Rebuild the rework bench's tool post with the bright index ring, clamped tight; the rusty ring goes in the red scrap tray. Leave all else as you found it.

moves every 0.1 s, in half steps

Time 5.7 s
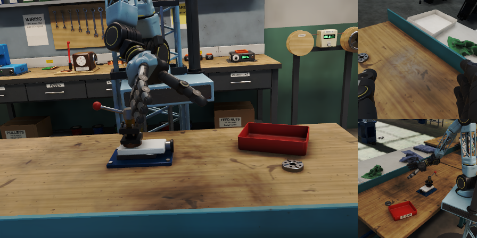C516 R489545452549554432424489436152t500408676i530590678m500590678r470590678e454408558

hold
B495500500
B483500500
B467500500
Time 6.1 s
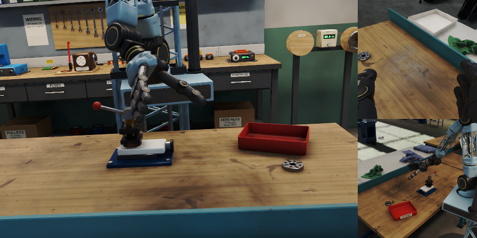C516 R489545456549554432424489436152t500408676i530590678m500590678r470590678e453408561

B454500500
B447500500
B446500500
B451500500
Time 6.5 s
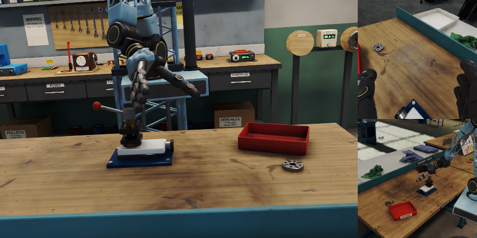C516 R486545479549554432424489436152t500408676i530590678m500590678r470590678e450408582

B462500500
B478500500
hold
hold
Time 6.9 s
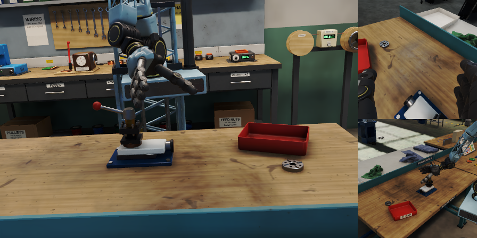C516 R484545487549554431424489436152t500408676i530590678m500590678r470590678e449408593

hold
hold
hold
Ri500505498r500505498
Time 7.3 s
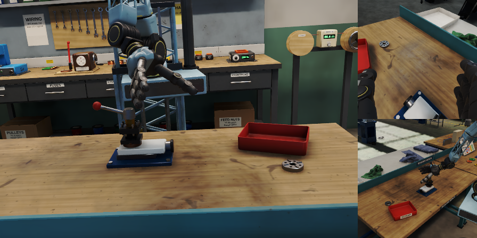C516 R485545487549554432424489436152t500408676i530590678m500590678r470590678e449408592

Ri500516492r500516492
Ri500522488r500522488
Ri500522486r500522486
Ri500516489r500516489
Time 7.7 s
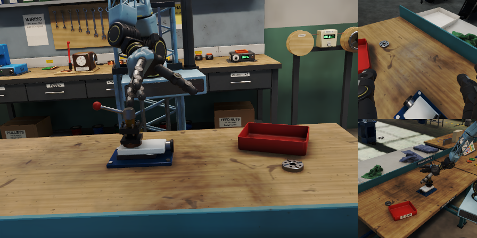C516 R485545487549554432424489436152t500407676i530614665m500590678r470614665e449408592

Ri500512491r500512491
Ri500508494r500508494
Ri500505496r500505496
R498498501t500502500m500499500
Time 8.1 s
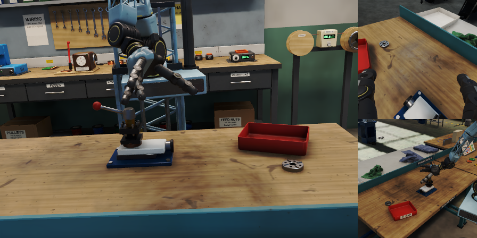C516 R485545487549554432424489436152t500407676i530624658m500590678r470624658e449408592

R490486503507498496500t500505500m500495500
R479472507517498493500t500508500i500501499m500492500r500501499
R470466512523498492500t500509500m500491500
R467466511524498494500t500510499m500490499
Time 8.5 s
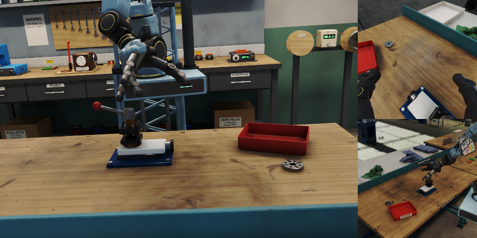C516 R480539489553559439424500435140t500417676i530625657m500580679r470625657e450407599

R467470511524498494500t500509499m500490499
R466472512528500496500t500508500m500490500
R462474514531502499500t500507500m500490500
R459476516532506500500t500506500m500489500
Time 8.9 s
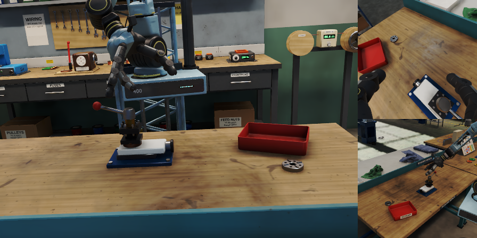C516 R472534492554569452424516437117t500427676i530625657m500567678r470625657e453405605

R455478518534510504500t500507500m500495500
R453482519535512510500t500508500m500495500
R453488519533516514500t500508500
R455494518529520516500t500502500i500498502m500489500r500498502
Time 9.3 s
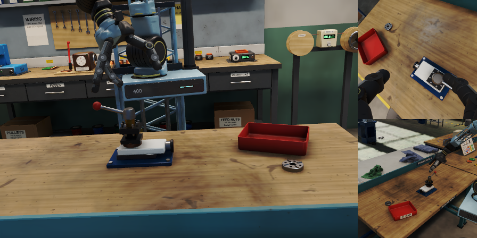C516 R462531497544583465416524451103t500434676i530625657m500561678r470625657e455405610

R456500520526522518500t500497500i500500501m500499500r500500501
R459506520522524520500t500499500
R458512519517528523500t500504499
R459516520513530523500
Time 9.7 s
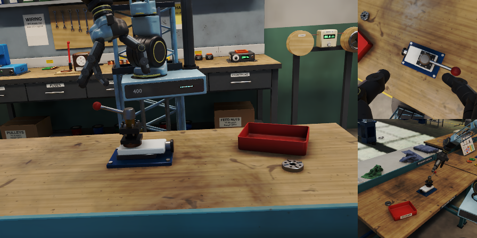C516 R452533501525592471406517472101t500435676i530624658m500560678r470624658e457404613

R460522519508530523500t500504500i500501499r500501499
R461530521504530523500
R462540523499532523500
R465540519497530520500i500502498r500502498
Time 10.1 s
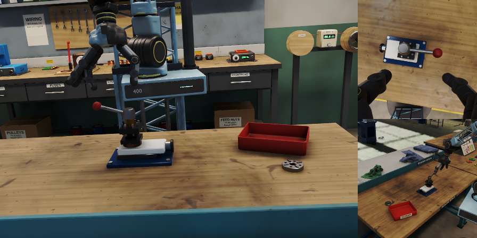C516 R442540505503595469400502495099t500437676i530623658m500560678r470623658e460404616

R474536514495524516500
R483528511497516511500
R492514507
R498502501499502503500
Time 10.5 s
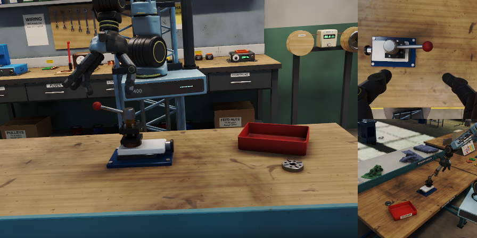C516 R439544507494594468400496505099t500437676i530623659m500560678r470623659e460404616

R500500500
hold
hold
R490522490500498500500
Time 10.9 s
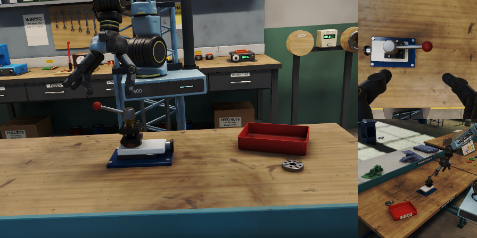C516 R439544507494594467400495505099t500437676i530623659m500560678r470623659e460404616

R477542479
R459552470
R450548468
R455532461
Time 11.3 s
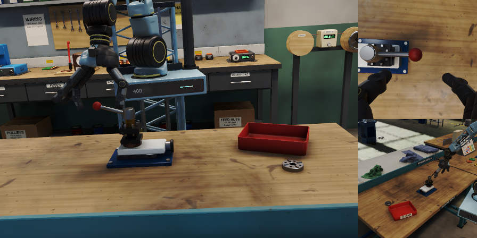C516 R430555500494594468400495504099t500437676i530623659m500560678r470623659e451406603

R466518450
R482506439
R500502429
R528498418e486516446
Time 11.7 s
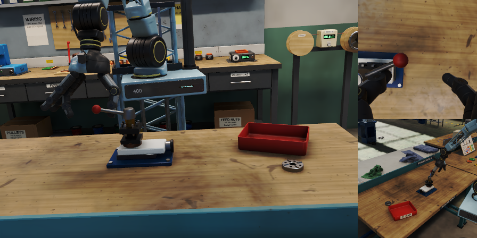C516 R428556487494595468400495504099t500438676i530623659m500560678r470623659e445409591

R557500421
R585498446
R601498481t500499499
R596498529
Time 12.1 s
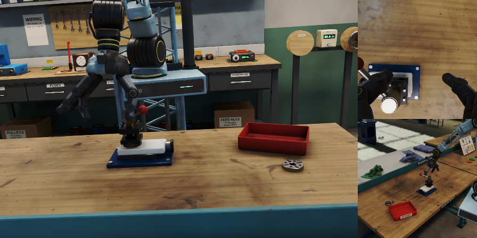C516 R445556478494594468400495504096t500440676i530623659m500560678r470623659e448411583

R574500569t500497499
R533500594
R492500598t500496500
R446500580t500496500
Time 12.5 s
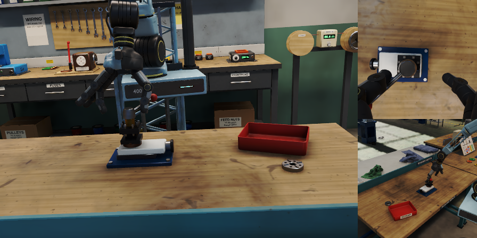C516 R450556497494594467400495504100t500437675i530623659m500560678r470623659e454407596

R417500553
R404502507
R407500464t500503500
R434500427t500505501
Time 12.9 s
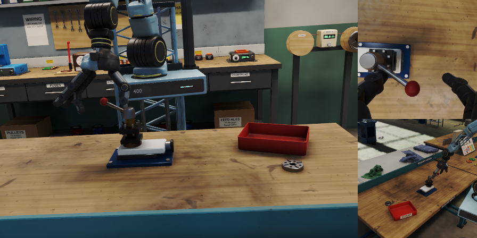C516 R431556496495594467400496504105t500432675i530623659m500560678r470623659e450407598

R469500403t500507501
R519500403t500507501
R560500419e504516445
R590498460
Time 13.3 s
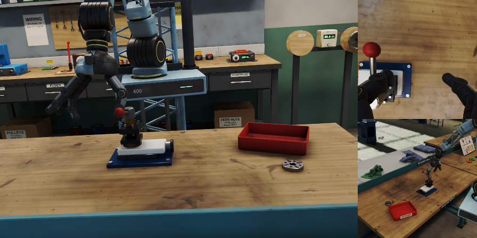C516 R437556478494595468400495504096t500441676i530623659m500560678r470623659e447411584

R600498500
R589498545t500498500
R561500578t500496500
R516502596t500495499
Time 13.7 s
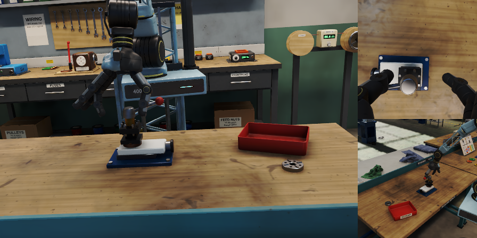C516 R452556489494594467400495504096t500441676i530623659m500560678r470623659e454408590

R475502596
R434502571t500496499
R407500535t500498500
R404500487
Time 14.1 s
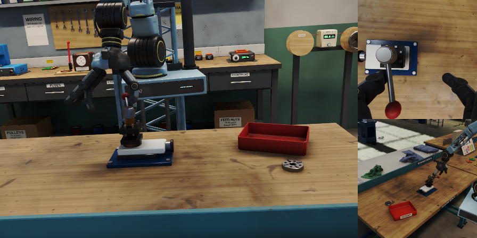C516 R438556501494594467400495504104t500433675i530623659m500560678r470623659e454406601

R415500446t500503501
R450500413t500505501
R490500398t500506501
R539498410t500505500
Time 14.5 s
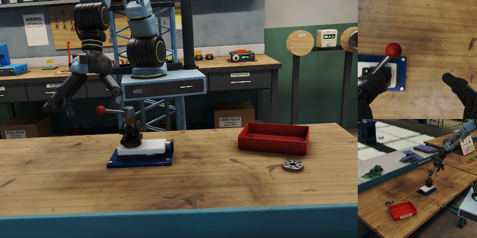C516 R430556483495595468400496503099t500438676i530623659m500560678r470623659e448409588

R575498433
R596498479
R600500520
R578500562t500497500
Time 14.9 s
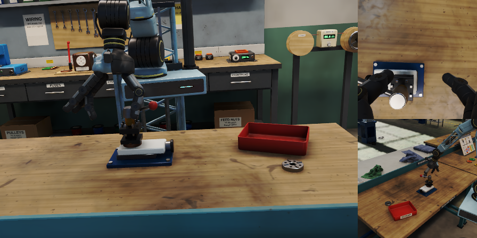C516 R449556481494594467400495504095t500442676i530623659m500560678r470623659e454410585

R546502587t500496500
R497502598t500495500
R455500589
R421500555t500497500
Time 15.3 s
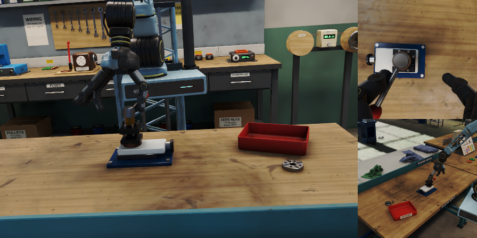C516 R446556500494594467400495504101t500436676i530623659m500560678r470623659e456406599

R403500515t500501500i500502498m500499500r500502498
R409502468t500504500i500503497r500503497
R430502431t500504500i500502498m500498500r500502498e463514438
R473500405m500499500
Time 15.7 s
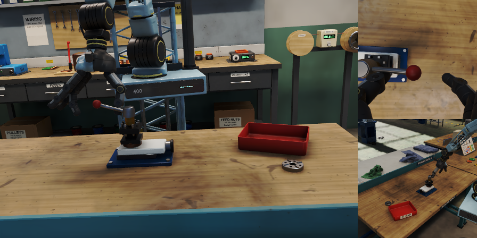C516 R429556492495594468400495504100t500436676i530622659m500559678r470622659e451408594

R516498400t500509500i500501499m500490500r500501499
R561500421t500518500i500498502m500475498r500498502
R588500449t500521499i500494505m500470496r500494505
R598498492t500528496i500492506m500462491r500492506
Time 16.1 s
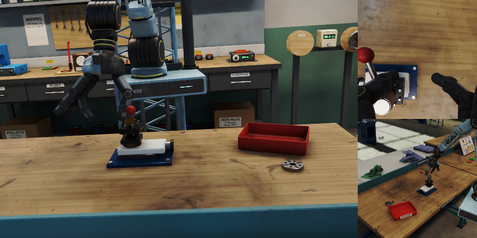C516 R443556477495595468400495504054t500456675i530617663m500533675r470617663e452411583

R597500531498500501500t500524495i500493505m500472492r500493505
R574502569t500510498i500501499m500491498r500501499
R543502590t500498502m500510505
R507502587t500485505i500515488m500524508r500515488
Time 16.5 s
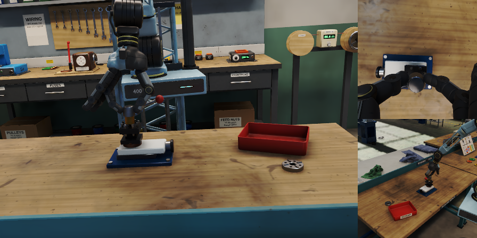C516 R455556490494594467400495504033t500470673i530612668m500526675r470612668e458408592

R484508582t500493504m500512505
R470500553t500493502m500509502
R471500525i500505496m500503501r500505496
R494500489t500495500i500505496m500505500r500505496
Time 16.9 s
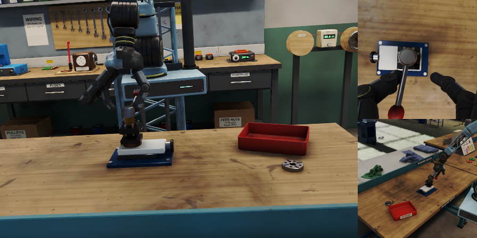C516 R451556500494594467400495504052t500460676i530622659m500536678r470622659e458406601

R518502463t500498500i500503497m500501500r500503497
R528504451m500501500
R526502456t500501500i500502498r500502498
R516500475
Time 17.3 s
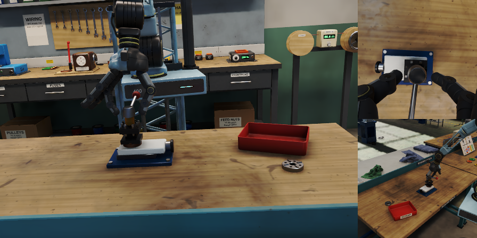C516 R456557491494594467400495504055t500459676i530622659m500538678r470622659e459408593

hold
hold
hold
R500500500500492500500t500502500i500502498m500498500r500502498
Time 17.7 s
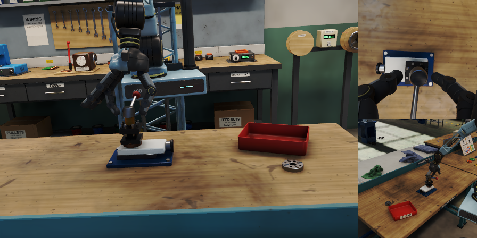C516 R456557490494594467400495503055t500460676i530623659m500538678r470623659e459408592

R497498499500484500500t500506500m500495500
R496498500500480500500m500495500
R498500501500482500500t500506500m500495500
R500500500500488500500t500506500m500495500
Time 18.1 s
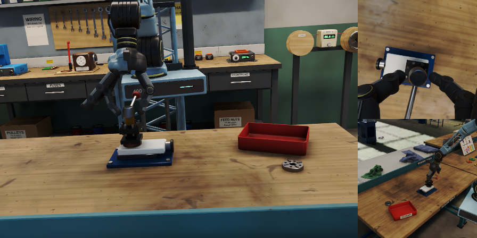C516 R456557490498594467401495490043t500465676i530622660m500532678r470622660e457408593

Rt500506500m500495500
Rt500506500m500495500
Rt500506500m500495500
Rt500506500m500499500
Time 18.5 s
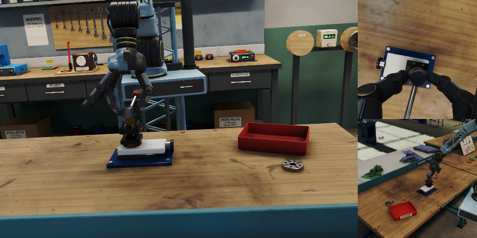C516 R456556490499594467401495489032t500472677i530622660m500528679r470622660e457408593

Rt500502499m500498499
Rt500511496i500501499m500482494r500501499
Rt500521491i500497502m500466485r500497502
Rt500529487i500494505m500456478r500494505
Ri500493506r500493506
